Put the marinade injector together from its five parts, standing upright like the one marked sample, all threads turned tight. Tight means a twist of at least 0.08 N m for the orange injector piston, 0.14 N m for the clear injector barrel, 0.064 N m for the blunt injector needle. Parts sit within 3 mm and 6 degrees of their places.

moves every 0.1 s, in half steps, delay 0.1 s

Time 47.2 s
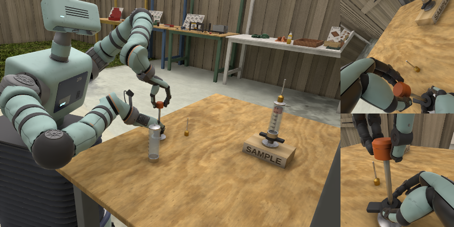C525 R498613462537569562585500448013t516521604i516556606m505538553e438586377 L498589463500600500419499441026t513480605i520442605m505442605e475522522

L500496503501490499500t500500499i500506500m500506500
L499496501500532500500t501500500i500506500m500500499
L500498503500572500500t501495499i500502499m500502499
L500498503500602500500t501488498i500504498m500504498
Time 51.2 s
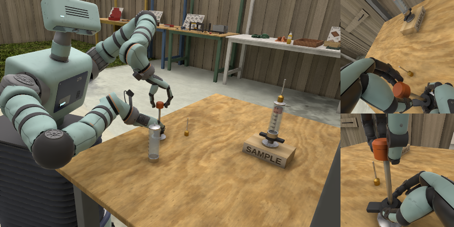C525 R498613462538569562585500448013t516521604i516556606m505538553e438586377 L499589463498600499408498461029t513482604i520440605m505440605e479524529

L499494501501440499500t500496500i500503500m500504500e455486438
L500496503500482497500t500496500i500503500m500505500
L500496503500522497500t500501500i500504500
L500498503500564500500m500499500
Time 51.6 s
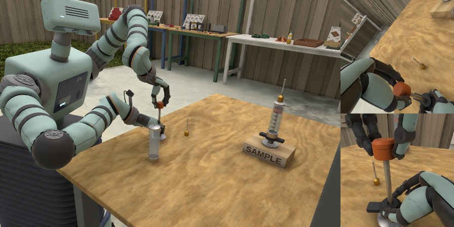C525 R498613462538569562585500448013t516521604i516556606m505538553e438586377 L498589463500600500425500433022t513479605i520444605m505444606e469519516

L499498501501600501500t500495499i500499500m500501499
L499498501500614500500t500489497i500501499m500504498
L500498503499616501500t500485496i499505498m500507497
L500498503499616501500t500487497i499507499
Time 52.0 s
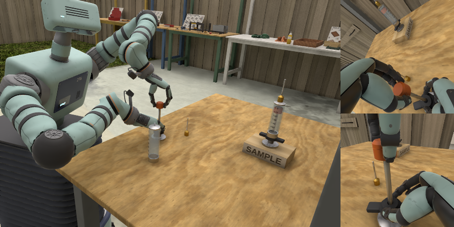C525 R498613462538569562585500448013t516521604i516556606m505538553e438586377 L498589463500600501400500502021t513478604i520444605m505444605e480523532

L501498501497616500500i499506499m500507498
L501496501499618501500
L500498503499618501500
L501498501499616501500
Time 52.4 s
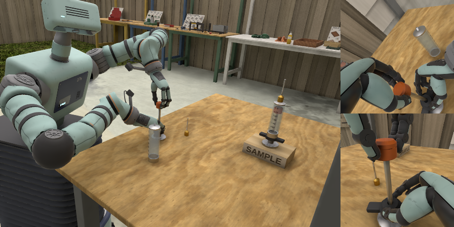C525 R498613462538569561585500448013t516521604i516556606m505538553e438586377 L498589463500600501439499579020t513478604i520445605m505445605e492542554

L501498501499616501500
L501498501499618501500
L500498500500618503500
L499498499500618503500
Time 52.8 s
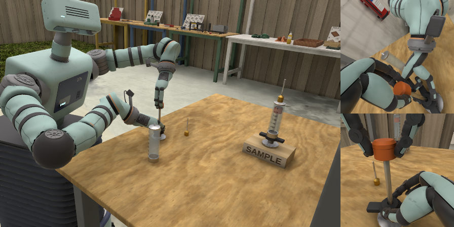C525 R498613462538569561585500448013t516521604i516556606m505538553e438586377 L499589464501600501523499597020t514477604i520444605m505445605e496558557

L499498499500616503500t499490497
L499498499500592503500t500496499i500502499m500503499
L499498499500560503500t500501500i500499500m500499500e497512436
L497498500500518500500t500501500
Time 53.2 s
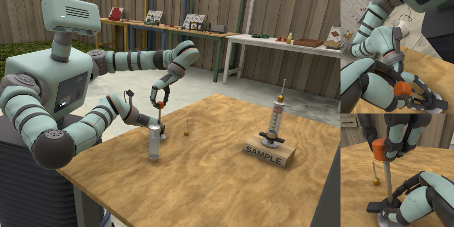C525 R498613462538569562585500448013t516521604i516556606m505538553e438586377 L499589463500600500583500556021t514478604i520444605m505444605e498564541

L497498500501478499500t500502500i500498500m500498500e501516510
L497498503503436500500t500502500i500498500m500497500
L499498501501402501500t500504500i500495500m500495500
L499498501500386500500t499505500i500495500m500495500
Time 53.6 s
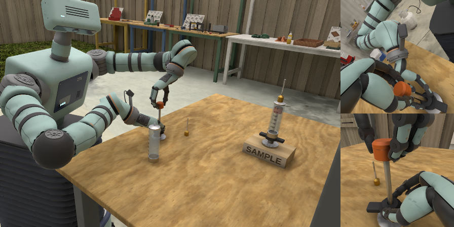C525 R498613462538569562585500448013t516521604i516556606m505538553e438586377 L499589463500600501564499577026t514480604i520441605m505442606e498567543

L499496501497384500500
L497496500497382500500
L497498500499382501500t499501500
L497498500499384501500
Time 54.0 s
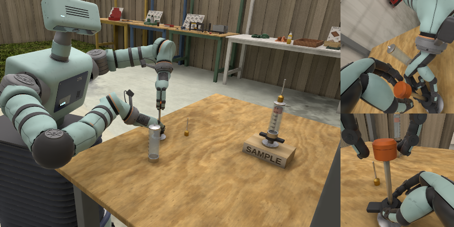C525 R498613462538569561585500448013t516521604i516556606m505538553e438586377 L499589463500600501481499598035t513484604i520437605m505437606e496559558

L497496500499384499500
L499496499499382499500
L499496499500380500500
L500496500501382499500
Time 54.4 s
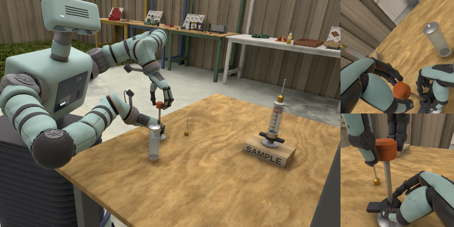C525 R498613462538569561585500448013t516521604i516556606m505538553e438586377 L498589463498600499412499547035t513485605i520437605m505437606e492541551

L500496500503382497500t500498500i500502500m500502500
L499496501503382497500t500495500i500505500m500506500
L499496501501382499500t500495500
L499494501501406499500t500495500i500505500m500506500
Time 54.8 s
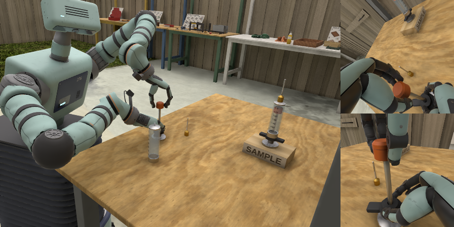C525 R498613462538569562585500448013t516521604i516556606m505538553e438586377 L498589463499600499408499461029t513482605i520440605m505441606e479524529

L499494501501438499500t500496500i500505500m500506500e453486437
L500496503501466499500t500496500i500505500m500506500
Lt500501500i500505500m500501499
Lt500496499i500501499m500503498
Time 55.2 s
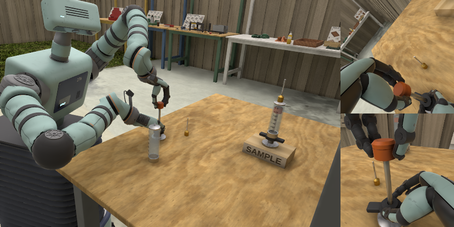C525 R498613462538569562585500448013t516521604i516556606m505538553e438586377 L499589463500600500431500427022t513479605i520445606m505445607e469519515

Lt501490497i499503498m500506497
L499496501500502500500t501489497i499503499
L499496501500516500500
L499496501500534500500
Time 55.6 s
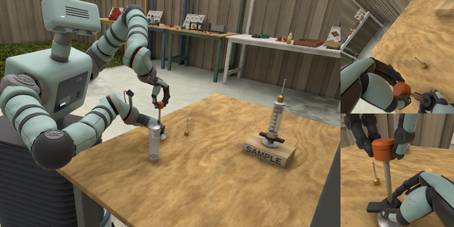C525 R498613462538569562585500448013t516521604i516556606m505538553e438586377 L499589463500600500430500429020t513478604i520445605m505445606e469519515

L499496501500566500500i499504499
L499498501500598500500
L500498503499612501500t500490498i499505499m500507498
L500496503499616501500t500489497i499506498
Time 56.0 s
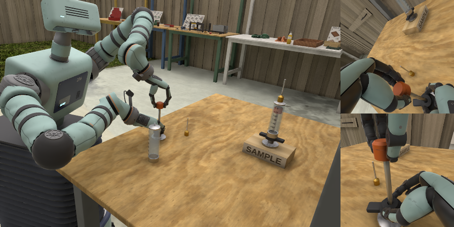C525 R498613462538569562585500448013t516521604i516556606m505538553e438586377 L498589463500600501402500480020t514477604i520445605m505445606e476521527

L500496503499616501500t500488497m500508497
L500498503499616501500
L500498503499618501500
L500496503499618501500t500487497
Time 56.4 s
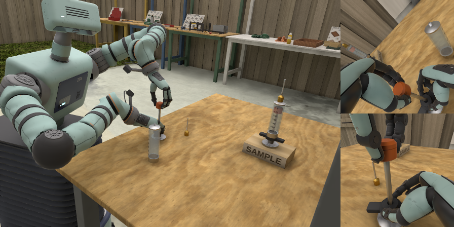C525 R498613462537569562585500448013t516521604i516556606m505538553e438586377 L498589463500600501423499563020t513477604i520445605m505445606e490537549

L500498503499616501500
L499498501499616501500
L500498500500616503500
L500498500499618504500
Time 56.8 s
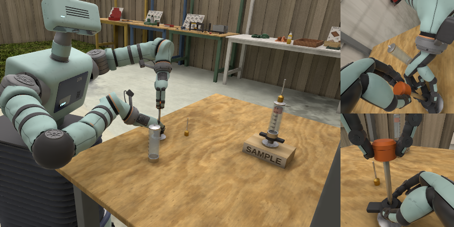C525 R498613462538569561585500448013t516521604i516556606m505538553e438586377 L498589464501600501500499600020t514477604i520445605m505445606e495555559

L500498500499618504500
L499498499500616503500t499490497m500507497
L496496499501594501500t499496499i500502500m500503499
L496496499501560501500t500501500i500499500m499500500e497510436
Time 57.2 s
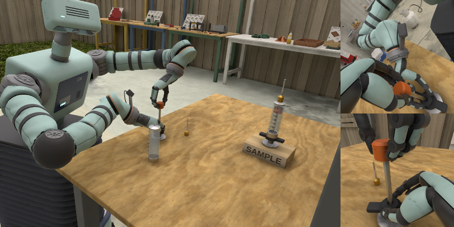C525 R498613462538569561585500448013t516521604i516556606m505538553e438586377 L499589463501600499576500565020t514477604i520444605m505444606e498564545

L497498500501518501500t500501500i500499500m500499500
L499498501501478501500t500501500i500498500m500498500
L497496503503436500500t500502500i500498500m500497500
L499498501501402499500t500504500i500495500m500495500
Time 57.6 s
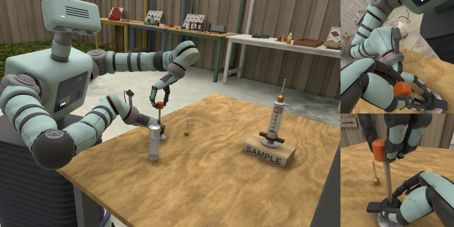C525 R498613462538569562585500448013t516521604i516556606m505538553e438586377 L499589463500600500578500563024t514479605i520442605m505442606e498566540

L499498501500386500500t499505500i500495500m500494499e496490579
L499498501499382501500m500496499
L497496500497382500500
L497498500497382500500
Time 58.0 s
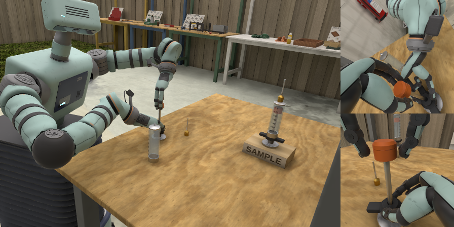C525 R498613462538569561585500448013t516521604i516556606m505538553e438586377 L499589464500600502503498600034t513483605i520437605m505437605e497562556

L497498500497384500500
L499496499500382500500
L497496497500382500500
L499496499499382499500
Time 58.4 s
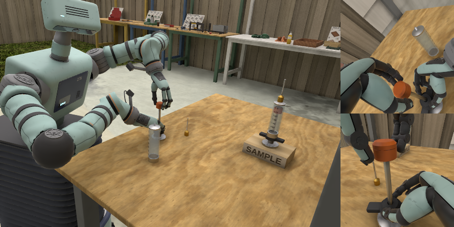C525 R498613462538569561585500448013t516521604i516556606m505538553e438586377 L498589463499600501425498566034t513484605i520437605m505437605e493545555

L500496500500380497500
L500496500503380497500t500497500i500502500m500501500
L500496500503382497500t500494500i500505500m500505500
L499496501501384499500i500505500
